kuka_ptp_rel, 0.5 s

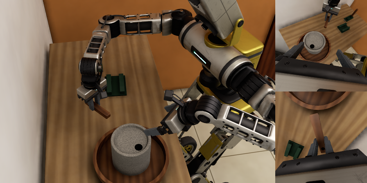R joints 86 30 -82 85 -94 97 -56, 498 -134 127, 0 -1 -100, 94 35 0, 21. L joints 131 73 -109 126 -60 56 -14, 386 159 287, 31 -62 -72, -90 -44 -2, 110. Torso joints 327. Base. Camera 755 687 1091, -33 -60 -72, -88 48 0

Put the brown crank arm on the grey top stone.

R: PTP_REL {A1 0.62, A2 -10.73, A3 -0.43, A4 -5.82, A5 -0.30, A6 0.34, A7 10.67}
R: GRIP(0.0)
